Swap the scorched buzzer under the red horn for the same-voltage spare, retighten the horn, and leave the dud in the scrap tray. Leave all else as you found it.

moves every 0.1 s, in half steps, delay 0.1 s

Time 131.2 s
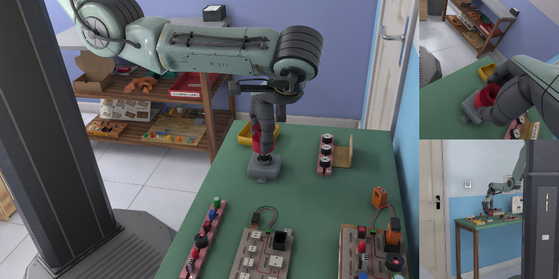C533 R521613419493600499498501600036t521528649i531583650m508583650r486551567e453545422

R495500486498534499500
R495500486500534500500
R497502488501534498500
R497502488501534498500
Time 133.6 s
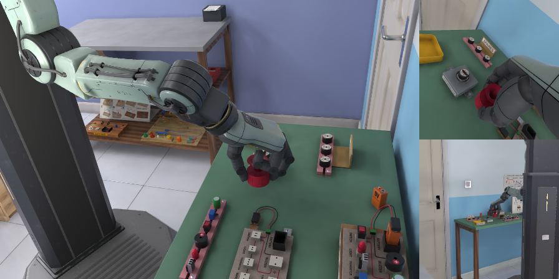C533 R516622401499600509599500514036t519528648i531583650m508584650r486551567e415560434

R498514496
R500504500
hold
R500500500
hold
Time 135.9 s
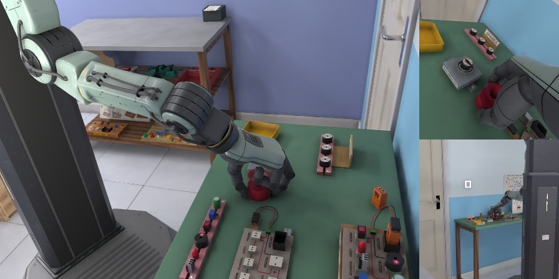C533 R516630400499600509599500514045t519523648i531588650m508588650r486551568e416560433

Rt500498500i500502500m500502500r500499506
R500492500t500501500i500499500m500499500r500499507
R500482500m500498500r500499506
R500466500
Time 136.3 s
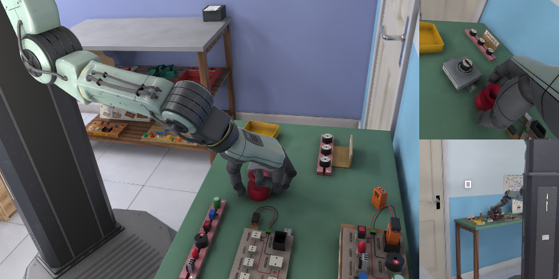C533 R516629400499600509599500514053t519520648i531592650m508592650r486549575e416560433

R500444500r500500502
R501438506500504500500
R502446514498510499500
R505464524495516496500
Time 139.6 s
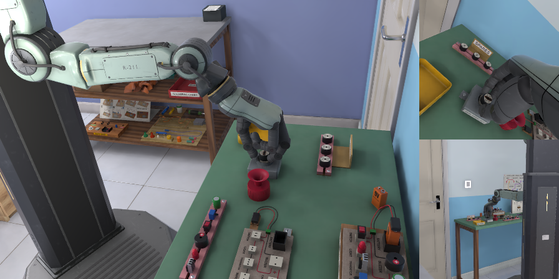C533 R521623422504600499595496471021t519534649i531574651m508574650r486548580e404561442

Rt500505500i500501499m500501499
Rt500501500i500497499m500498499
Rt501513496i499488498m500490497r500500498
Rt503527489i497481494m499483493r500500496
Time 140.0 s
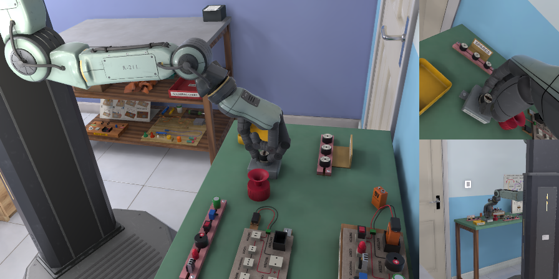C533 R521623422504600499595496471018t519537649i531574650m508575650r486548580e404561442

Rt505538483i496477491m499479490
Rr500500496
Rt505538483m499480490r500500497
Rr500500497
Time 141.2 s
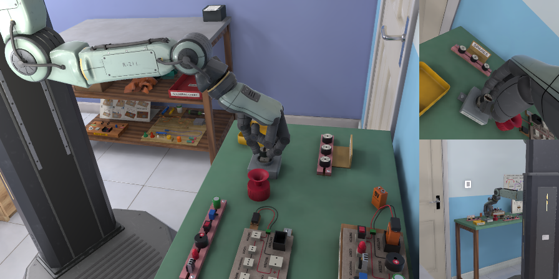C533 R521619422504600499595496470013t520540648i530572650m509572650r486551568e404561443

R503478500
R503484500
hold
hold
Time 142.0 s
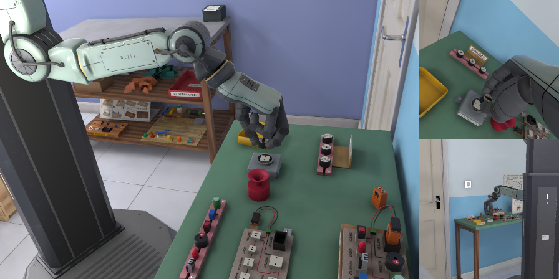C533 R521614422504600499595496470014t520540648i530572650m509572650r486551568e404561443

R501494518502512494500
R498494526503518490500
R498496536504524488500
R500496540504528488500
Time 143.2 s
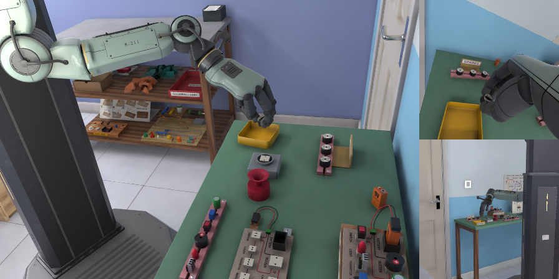C533 R522613444529596502564482426013t520540648i530572650m509572650r486551568e400561442

R500506537510524490500
R502504531509520492500
R502502521508514493500
R500502513505508496500
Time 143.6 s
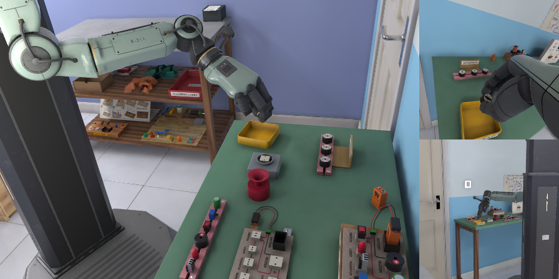C533 R523614453539592503547483413013t520540648i530572650m509572650r486551568e403561443

hold
hold
hold
R500506500500500503500
R500514500
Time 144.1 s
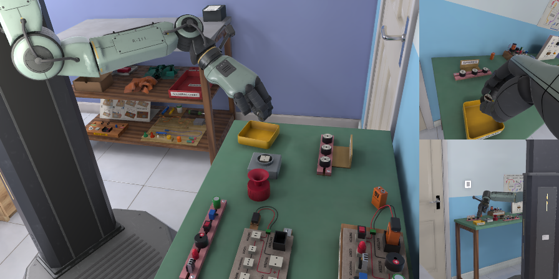C533 R523615454540592504545484412013t520540648i530572650m509572650r486551568e404561444

R503526500499502504500
R503538500500502507500
R503542500501500506500
R501538498501500506500
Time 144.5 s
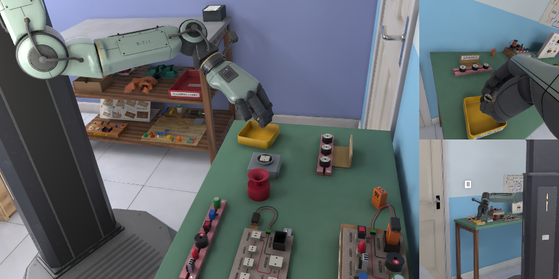C533 R523619454537593503544486412013t520540648i530572650m509572650r486551568e407561445

R500528500
R500520500
R500514500
R500506500
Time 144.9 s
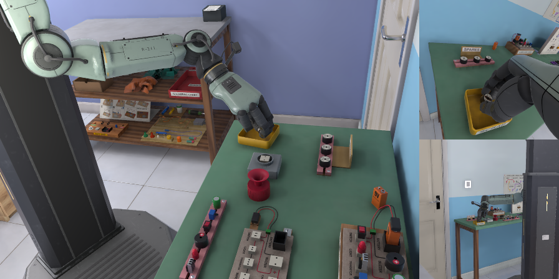C533 R523627454534594504545487411013t520540648i530572650m509572650r486551568e409561445

hold
hold
Rt502519493i499488496m499489495
Rt501500500i500499500m500499500
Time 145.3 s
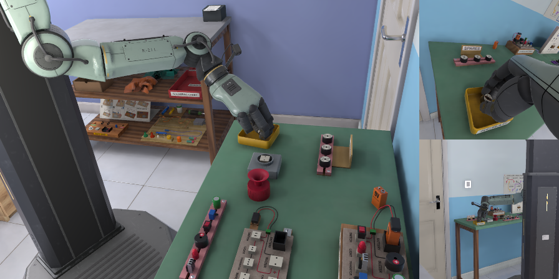C533 R523628454534594504545487411014t520540648i530572650m509572650r486551568e409561445

Rt500499500i500501500m500501500
hold
Rt500501500i499501500m500501500
Rt500500499i499501500m500501500
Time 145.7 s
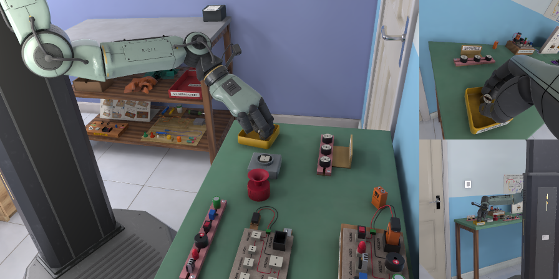C533 R523628454534594504545487411018t520537648i531574651m509574650r486551568e409561445

Rt500497499i499505499m500505499r500500501
Rt500495500i500507499m500507499r500498505
Rr500499506
Rt500498501i501502500m499502500r500499506
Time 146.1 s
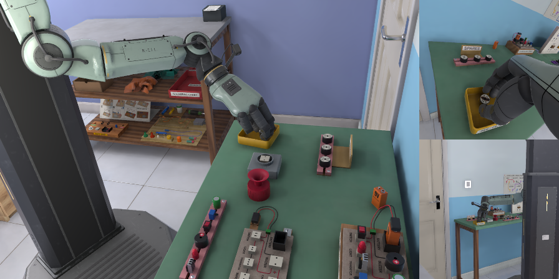C533 R523628454534594504545487411025t520534648i530578650m509578649r486551569e409561445

R500496500i501499500r500499507
R500486500t500501500m499499500
R503472500500498500500r500499504
R511460496498494499500
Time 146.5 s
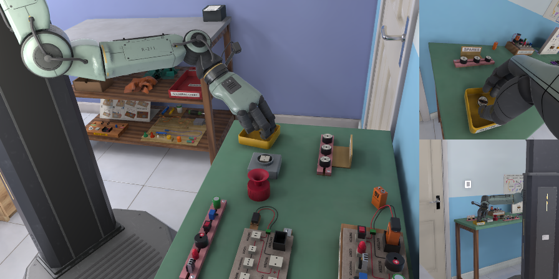C533 R523626454534594504545487411028t520532649i531579650m508580649r487549578e408561445

R523460490494488498500
R536470485489480494500r500500501
R546478482488472493500
R548482479486470492500
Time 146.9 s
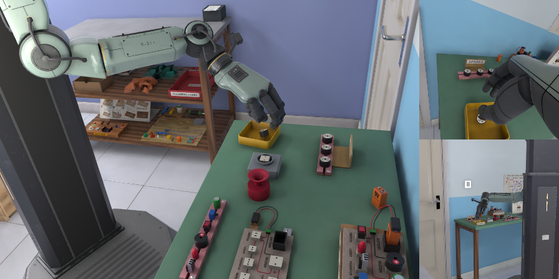C533 R530618452536593503555481418028t520533648i531579650m508580649r487549579e408561445

R551484478486470495500
R551490478486470499500
R553496480486470505500
R553502480488470509500
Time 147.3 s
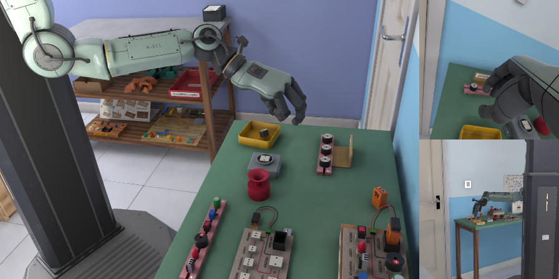C533 R541615447536593501572473436028t520533648i531579650m508580649r486549580e411561445

R553504480489472512500
R550504480489472514500
R550504480491472516500
R549504482492472514500
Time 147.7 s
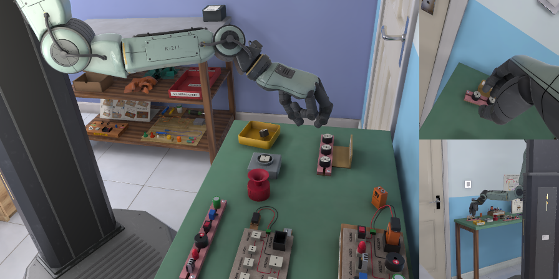C533 R552617442526597500586477455028t520533648i531579650m508580649r486549580e422559445

R539504484494478511500
R527502488497484508500
R513500492498490503500
R504498498
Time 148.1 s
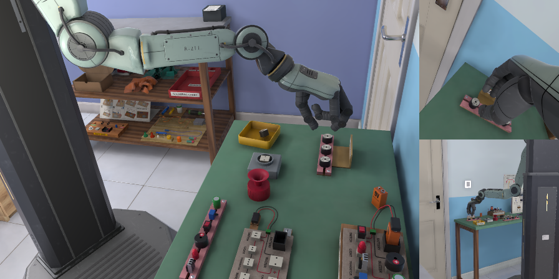C533 R559618439519598500594482470028t520533648i531579650m508580649r486549580e433557443

hold
hold
R500500500
R502502501500500503500t500498500i500502500m500501500
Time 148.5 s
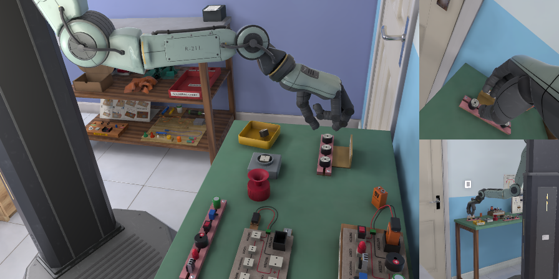C533 R559617439519598500594482471028t520533648i531579650m508580649r486549580e433556443

R503504502500500507500
R507510508499500512500
R512516511498502516500
R512522511498502516500
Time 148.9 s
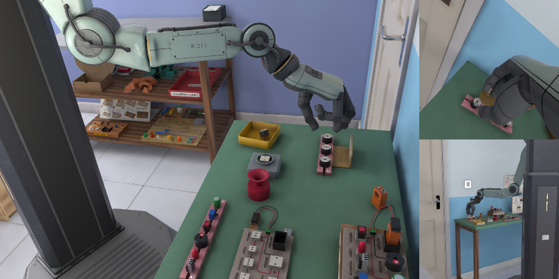C533 R560619440512599499595488471031t520531648i531581650m508581649r486549580e437555443

R510526507499500512500
R504526505500500507500
R500524503
R500520500
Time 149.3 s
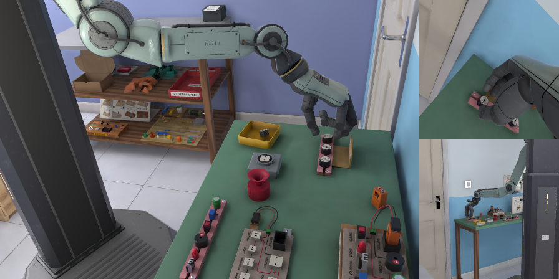C533 R561625442504600498595496470031t520531648i531581650m508581649r486549580e444552444

R500514500500500500500
R500508500
hold
hold
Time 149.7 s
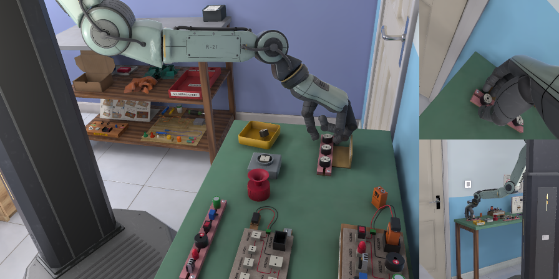C533 R562628442504600498595496470031t520531648i531581650m508581649r486549580e445552444

hold
Rt500503500i500497500m500497500
Rt500505500i500496500m500496500
Ri500496500
Rt500504500i500495500m500496500
Rt500503500i500495500m500496500
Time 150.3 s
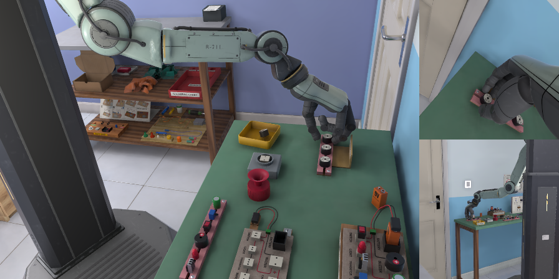C533 R562628442504600498595496470025t520534648i531578650m508578649r486549580e445552444

Rt500503500i500495500m500496500
Rt500504500i500495500m500496500
Rt499500500i500499500m500501500
Rt501515495i499493497m500494497r500500498
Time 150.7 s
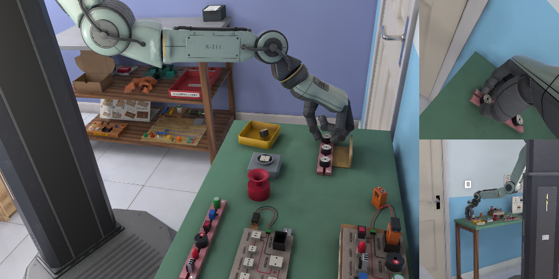C533 R561628442504600498595496470018t520537649i531573650m508574650r486549580e445552444

Rt503529489i497486495m499487494r500500496
Rt505539482i496481492m499482491
Rt505537483m499482491r500500496
R500496500i497480492m500481491r500500497
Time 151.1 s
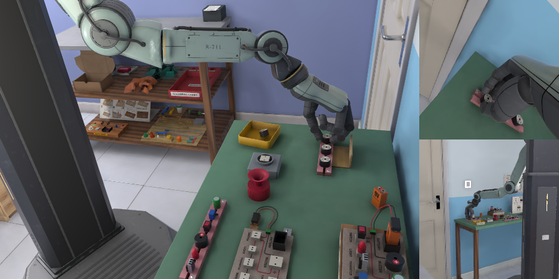C533 R561628442504600498595496470014t519540648i531572650m507573649r487549577e445552444

R500490500t505536484r500500497
R497480498r500501497
R488472493501500496500
R471466486501500488500r500501497
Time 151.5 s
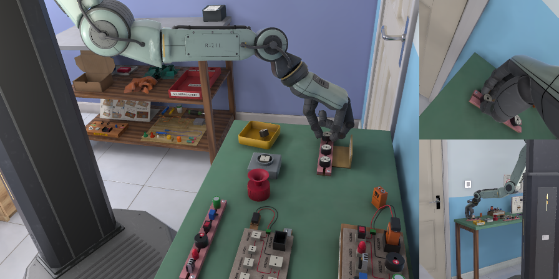C533 R561626442504600498595496470013t520540648i531572650m509573649r487549573e444552444

R448464476499500482500
R430464467498500479500r500501497
R419470462500500480500
R417480461
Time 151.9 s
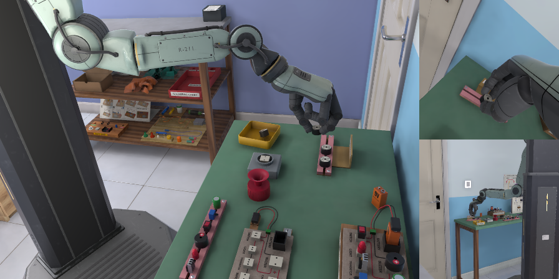C533 R552618437516599498594484470013t520540648i531572650m510573649r486550570e427558443

R418492459501500506500r500501499
R421498459501500516500
R422504457500500520500
R432508464500500520500
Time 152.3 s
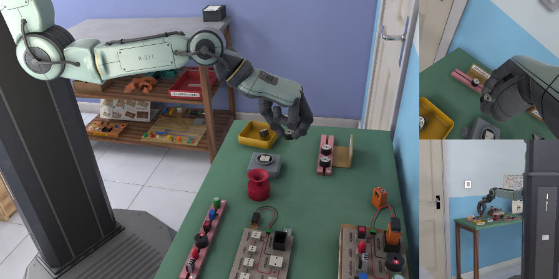C533 R536615429518598499594483470013t520540648i531572650m510573649r486551568e409561442

R448514473500500517500
R466516482500500510500
R486514492501500506500
R497508498
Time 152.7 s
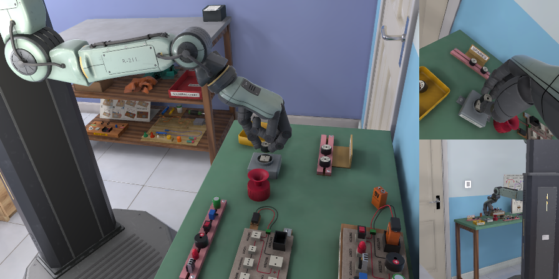C533 R521617422505600499595495470013t520540648i531572650m510573649r486552568e404561443

R501504498499500502500
Rt506536483m497480490
hold
hold
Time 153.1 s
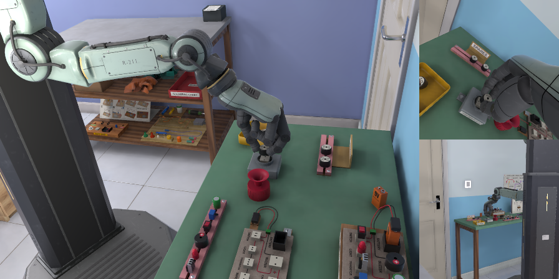C533 R521619421504600499595496470013t520540648i531572650m509573649r486552568e404561442

R499506502500508497500
R499510502499516494500
R499512502501514496500
R500508500
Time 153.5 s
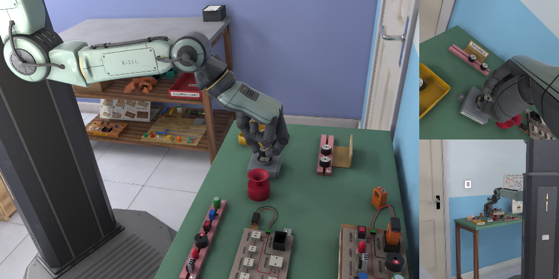C533 R521620422505600498593494465013t520541648i531572650m507572649r486552568e403561443

R500506500
R500502500t506535484m500482491
hold
hold
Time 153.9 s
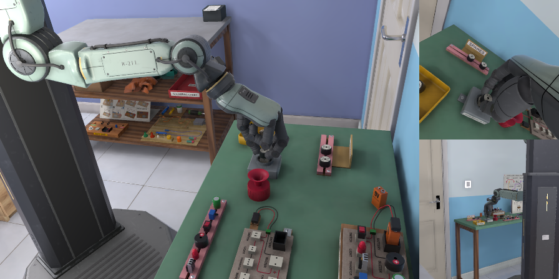C533 R521621422506600499592494462012t520541647i531572650m506572649r486552568e403561443

hold
R500506500
R500512500
R497514500
R497516500
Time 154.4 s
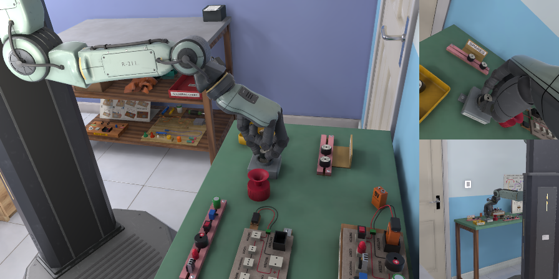C533 R521621422506600499592493462012t520541647i531572650m506572649r486552568e403561443

R500520500
R498524499
R497526498t504537483m501484492
R498528496
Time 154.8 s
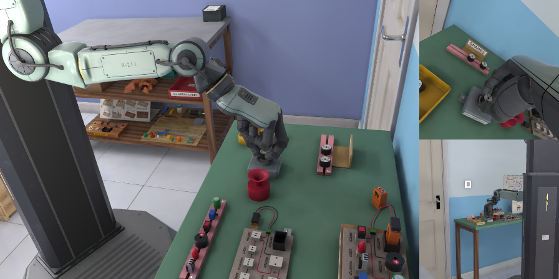C533 R521622422507600498592493463012t520541647i531572650m506571648r486552568e403561443

R499528502
R499528504
R500528500
R498526496500500503500
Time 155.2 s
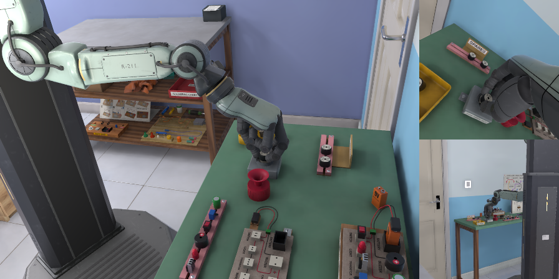C533 R521623422507600498592493462012t519541647i531572649m507572648r486552568e403561443

R497526498
R499526502
hold
hold
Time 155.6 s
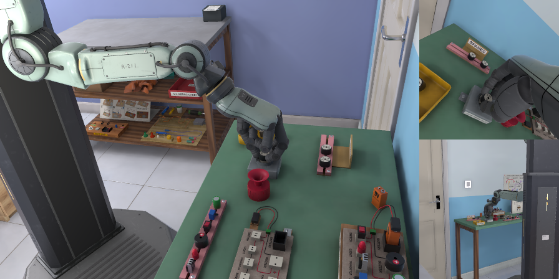C533 R521623422507600498592492462012t520541647i531572649m507572648r486552568e403561443

R499516502
R499508502
R500502500
R497498500
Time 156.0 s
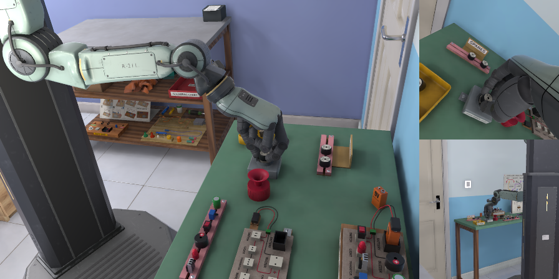C533 R521623422507600498592493462012t520541647i531572650m507572649r486552568e403561443

R499496502
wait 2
R500498500t502519493i498490496m500491496
R500500500t500499500i500499500m500499500
Ri500501500m500501500
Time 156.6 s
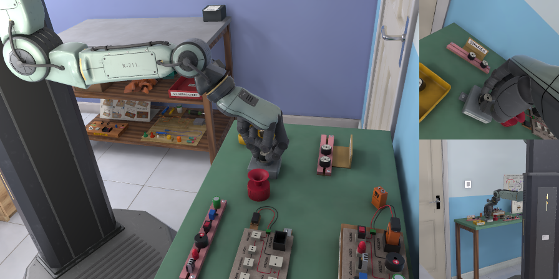C533 R521623422506600498592494462013t520541647i532572650m507573649r486552568e403561443

hold
Rt500500499i500501500m500501500
Rm500501500
R499492502t500496500i499505500m500505500r500500501
R498484499t500490501i499510500m501510500r500498505
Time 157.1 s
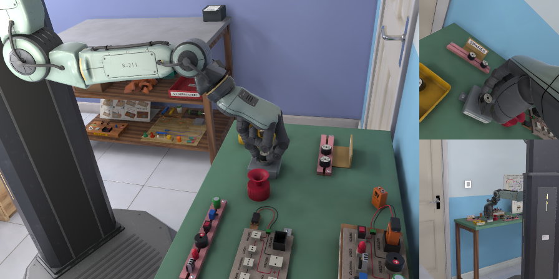C533 R521623422506600498592494462018t520538647i532575650m507575649r486552568e403561443

R498474493498496499500t500488501i499513499m501514500r500499506
R496468485500490497500t500488501i499512500m501512500r500499506
R493470472499484494500t500489500i500510500m500511500r500499506
R490476460498476496500t500489500i500509500m500510500r500499505
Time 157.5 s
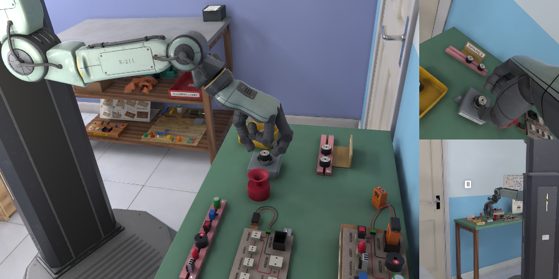C533 R521618421507600498593493465039t520528648i531585650m508587649r486550573e402561443

R490484453500472500500t500490500i500508500m500508500r500499504
R493490450503470502500m500504500
R492498447505468506500
R492500447506468509500
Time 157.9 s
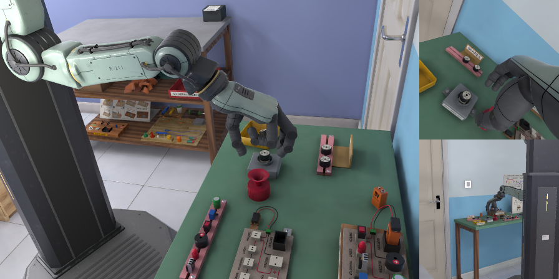C533 R518613411508600500599492485064t520515648i531597650m508599649r487549579e403561442

R493500450507470510500
R494500455508472509500r500500501
R495498466505480506500
R497498478502488504500
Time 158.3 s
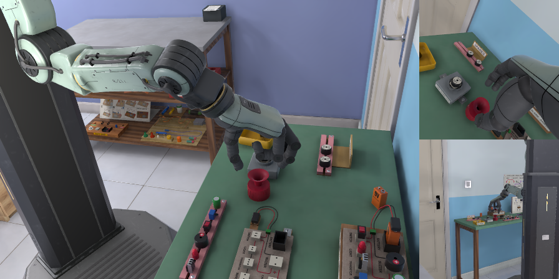C533 R516613400501600507600498508065t520514648i531598650m508599649r487549579e414560435

R497500490502494501500
R500500497502498501500
hold
hold
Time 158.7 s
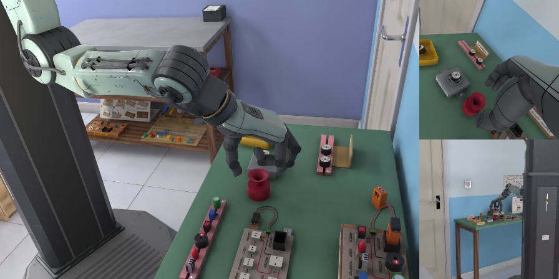C533 R516613397499600509599500514066t520514648i531598650m508599649r487549580e417560432

R499506504
R498512509
R499522512
R500532513
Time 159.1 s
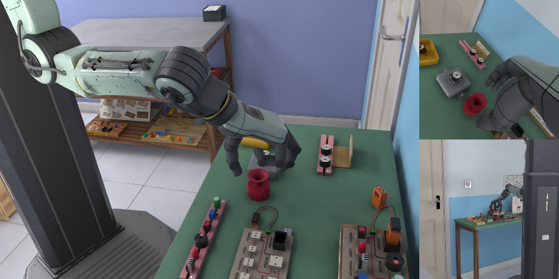C533 R516614398499600509599500514066t520514648i531598650m508599649r487549580e417560433

R500540510
R501542506
R499542504
R499538502
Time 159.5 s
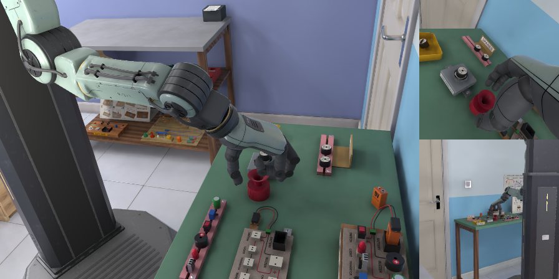C533 R516623400499600509599500514066t520514648i531598650m508599649r487549580e416560433

R498528499
R500516500
R500508500
hold
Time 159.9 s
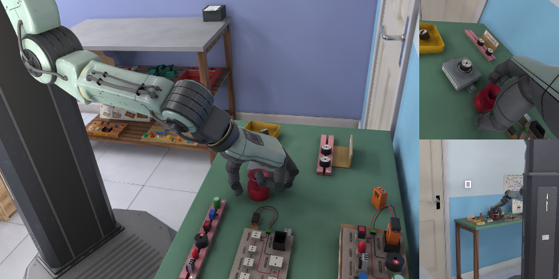C533 R516629400499600509599500514066t520514648i531598650m508599649r487549580e416560433

hold
hold
Rt500504500i500496500m500497500
Rt500506500i500495500m500495500
Ri500495500
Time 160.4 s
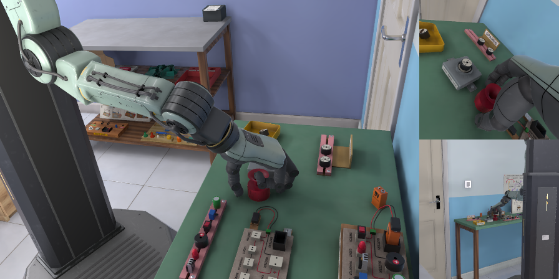C533 R516629400499600509599500514062t520515648i531596650m508597649r487549580e416560433

Rt500504500i500495500m500495500
Rt500504500i500495500m500496500
Ri500495500m500496500
Rt500504500i500495500m500496500
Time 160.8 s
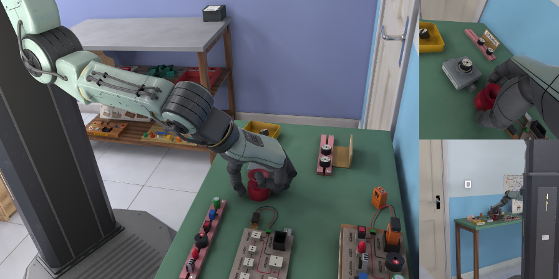C533 R516629400499600509599500514051t520521648i531590650m508591649r487549580e416560433

Rt500503500i500495500m500496500
Rt500503500i500495500m500496500
Rt500504500i500495500m500496500
Ri500499500m500496500
